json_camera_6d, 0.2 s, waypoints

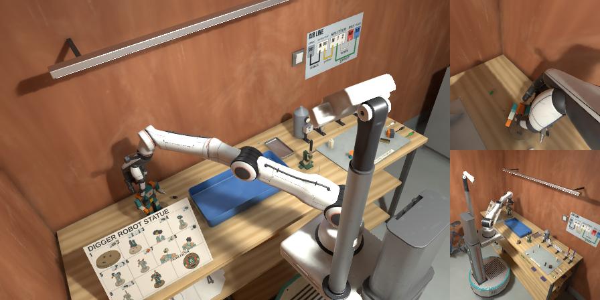R -387 184 1451, 10 94 32, -77 -13 62, 24, tips 21 35 177, 22 98 178, 9 62 105, -14 58 94, -30 55 84. Base. Camera 1251, -12 -75 -65
{"arm": {"position": [-0.387, 0.184, 1.451], "rotation": [-0.626, 0.312, -0.715, -0.774, -0.132, 0.619], "gripper": 0.024, "thumb": [0.021, 0.035, 0.177], "index": [0.022, 0.098, 0.178], "middle": [0.009, 0.062, 0.105], "ring": [-0.014, 0.058, 0.094], "little": [-0.030, 0.055, 0.084]}, "base": [0.000, 0.000, 0.000]}

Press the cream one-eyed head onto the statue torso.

{"arm": {"position": [-0.386, 0.182, 1.448], "rotation": [-0.626, 0.312, -0.715, -0.774, -0.132, 0.619], "gripper": 0.024, "thumb": [0.022, 0.036, 0.177], "index": [0.021, 0.097, 0.178], "middle": [0.009, 0.062, 0.106], "ring": [-0.014, 0.058, 0.094], "little": [-0.031, 0.056, 0.084]}, "base": [0.000, 0.000, 0.000]}
